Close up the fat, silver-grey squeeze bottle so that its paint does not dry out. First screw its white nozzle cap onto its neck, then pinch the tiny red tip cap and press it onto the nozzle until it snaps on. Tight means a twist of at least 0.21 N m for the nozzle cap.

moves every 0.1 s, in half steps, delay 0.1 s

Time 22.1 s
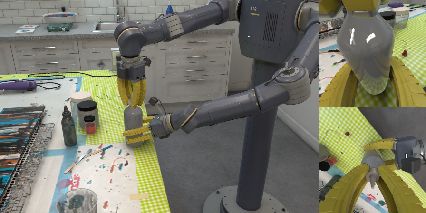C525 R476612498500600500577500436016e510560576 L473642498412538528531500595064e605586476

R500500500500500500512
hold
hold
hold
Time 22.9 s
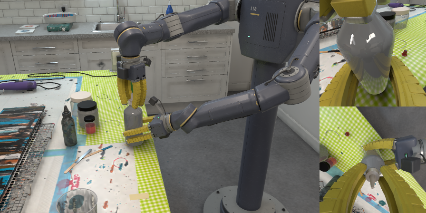C525 R476612498500600500577500436029e510560576 L473642499412538528531500595064e605586476

R500500500500414500500e490472507
R498500501500396500500e492472507
R500498500500390500500
R500500500500390500500
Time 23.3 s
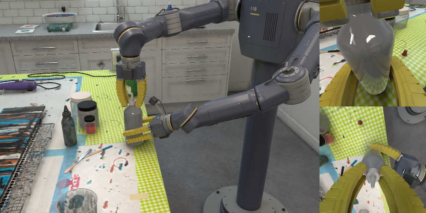C525 R476613498500600500600500492029e509556577 L473642498412538528531500595064e605586476

R500498500500390500500
R500500500500390500500
R500500500500390500500
R500500500500390500500
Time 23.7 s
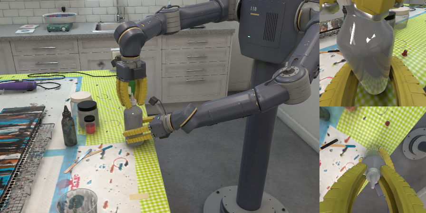C525 R476613498500600500574500567029e508554578 L473642498412538528531500595064e605586476

R500498500500390500500
R500500500502390499500
R500500500500390500500
R500500500500390500500
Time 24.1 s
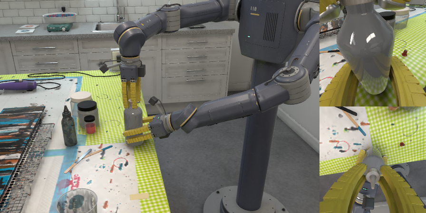C525 R476613497500600500503500600029e508552577 L473642498412538528531500595064e605586476

R499500502500390500500
R500500500500390500500
R500500500500390500500
R500498500500390500500
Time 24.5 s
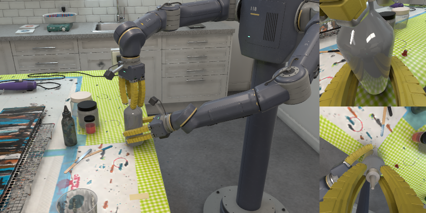C525 R476613498500600500429500571029e508550578 L473642498412538528531500595064e605586476

R500500500500390500500
R500500500500390500500
R500500500500390500500e501502498
R500498500500390500500
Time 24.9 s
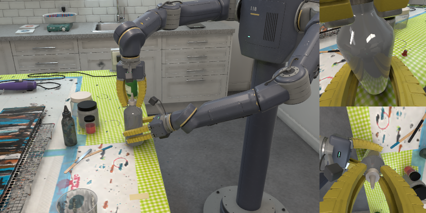C525 R476613498500600500400500498029e508548578 L473642498412538528531500595064e605586476

R500500500500390500500
R500500500501390502500
R502500499501396502500
R500500500502434499500
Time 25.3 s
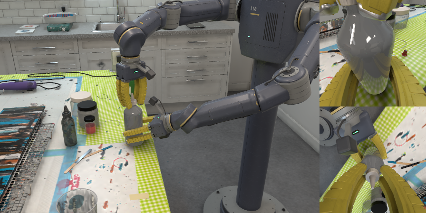C525 R476613497499600500432499427029e508548578 L473642498412538528531500595064e605586476

R500500500502476499500
R500500500500496500500
R500500500500500500478
hold
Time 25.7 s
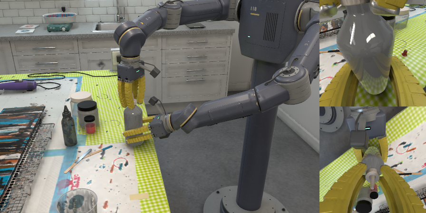C525 R476612498500600500448500414029e508547577 L473642498412538528531500595064e605586476

R502500499500500500500
hold
hold
hold
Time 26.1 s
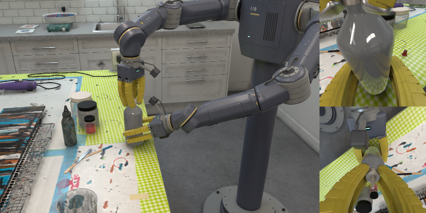C525 R476612498500600500448500414017e508547577 L473642498412538528531500595064e605586476

hold
hold
R500500500500546500500
R500500500500594500500
R500500500500612500500
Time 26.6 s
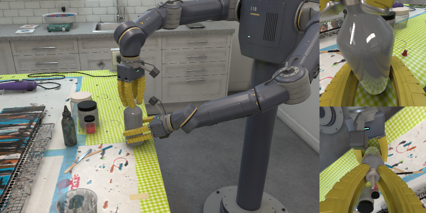C525 R476612498500600500438500421016e508548577 L473642498412538528531500595064e605586476

R500500500498612501500
R500500500498614501500
R500502500500614500500
R500502500500614500500e500514500
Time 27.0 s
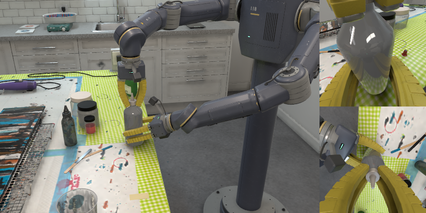C525 R476613498499600500400500492016e508548578 L473642498412538528531500595064e605586476

R500500500498608501500
R500500500498582501500
R500500500500556500500
R500500500500542500500
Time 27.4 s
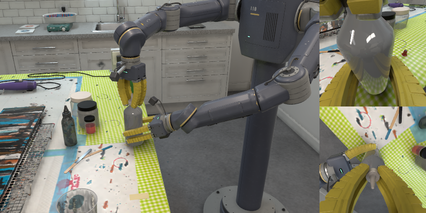C525 R476613498500600500421500562016e508550578 L473642498412538528531500595064e605586476

R500500500500538500500
R500500500500536500500
R499500498500536500500
R500500500500538500500
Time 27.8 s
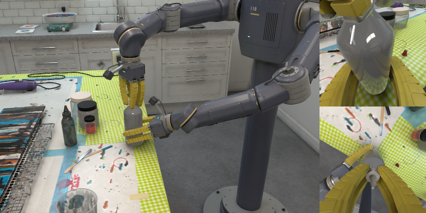C525 R476613498500600500443499582016e508551577 L473642498412538528531500595064e605586476

R500500500498538501500
R500500500498538501500
R500500500500536500500
R500500500500536500500
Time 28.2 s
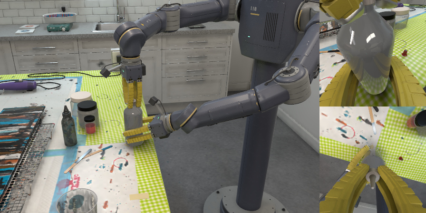C525 R476613498499600500468500595016e508551578 L473642498412538528531500595064e605586476

R500500500500542500500
R500502500500570500500
R500502500498592501500
R500500500498578501500
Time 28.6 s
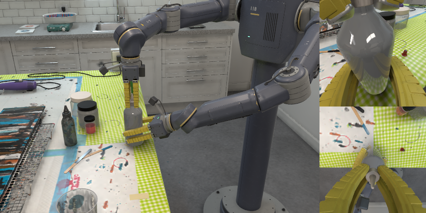C525 R476613498500600500504500600016e508552577 L473642498412538528531500595064e605586476

R500500500500554500500
R499500498500540500500
R502502499500538500500
R500500500500538500500
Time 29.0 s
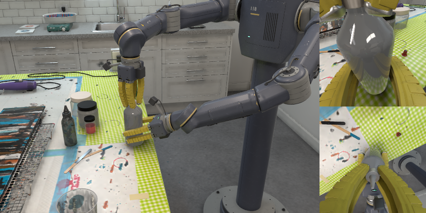C525 R476613497500600500548500588016e508553577 L473642498412538528531500595064e605586476

R500500500500542500500
R500500500498568501500
R500502500498594501500
R500502500500598500500e502514499
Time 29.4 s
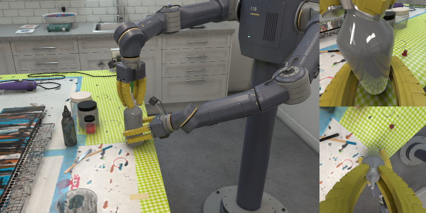C525 R476613498499600500576500564016e508553578 L473642498412538528531500595064e605586476

R499500498500586500500e505514496
R500502500500574500500
R500500500500566500500
R500500500500554500500
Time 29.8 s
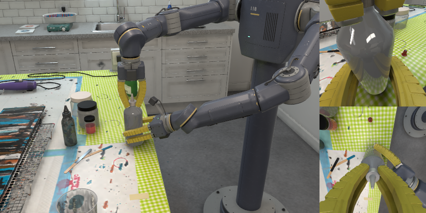C525 R476613498500600500600500506016e508556577 L473642498412538529531500595064e605586476

R500500500500542500500
R500500500498526501500
hold
R498500501500504500500
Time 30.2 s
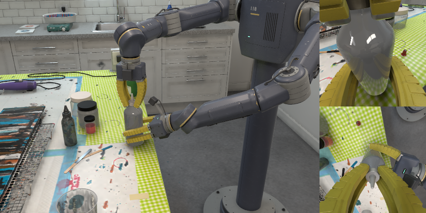C525 R476613498500600500597500477016e508556578 L473642499412538530532500595064e605586476

hold
hold
R500500500500502500513 L500500500501496502513
hold
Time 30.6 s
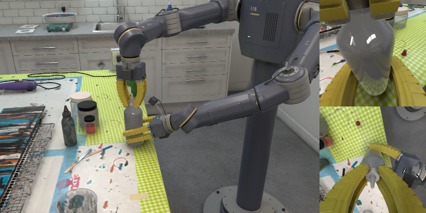C525 R476613498500600500597500476016e508556578 L473642499412538530532500595064e605586476

hold
R499500498500504500500
hold
hold
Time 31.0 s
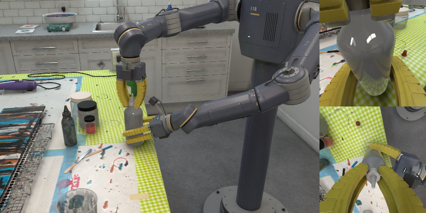C525 R476613498500600500597500476026e509556577 L473641499412537529531500595075e605587476

R500496500 L502500499500500500504
R500478500 L508498498
R501454502500498500511 L513496496500500500504
R500430508498494501500 L515496495
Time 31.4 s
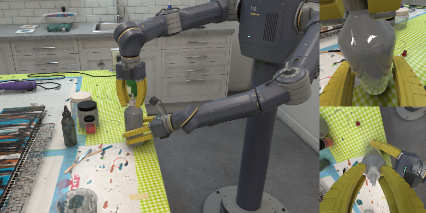C525 R476612497500600500597500475030e509555577 L474641498412537529531500595084e606587475

R501422516497488503504 L515496495500500500504
R500442523493470504500 L517494495
R502470522490452507500 L523492493
R501486525488444508500 L526490490
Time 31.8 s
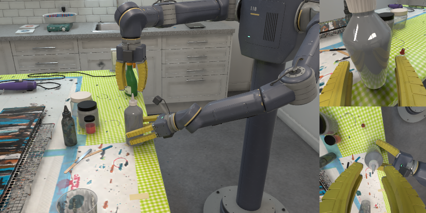C525 R476597500498600497599502486046e502548584 L477640497412537528530500595093e609585473

R504488528488442508504 L529488491500500500503
R503488530488442508500 L531486491
R503490530488444508500 L529486493500500500497
R503490532488444508500 L530488502499500498500
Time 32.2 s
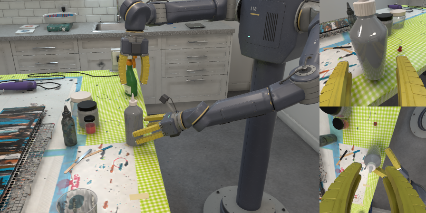C525 R477594506494599486596509527051e493549598 L483638496412537528530500595097e615583468

R503490532488444508505 L531490514499500496494
R501490533488442508500 L529490521499500496500
R503490532488442508500 L530490523499500496500
R503490532488446514500 L526492526499500496494
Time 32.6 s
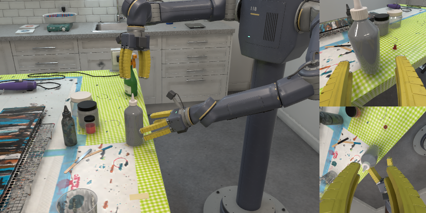C525 R477592513496597475575519563058e486551612 L490635498412539527530500596092e619577464

R503490530487448520505e482512558 L523492529498500494487
R501490531488448524500e484510557 L515494535498500494500
R501490533488448524500 L508498539498498494491
R503490532488448524500 L504500543498498494500
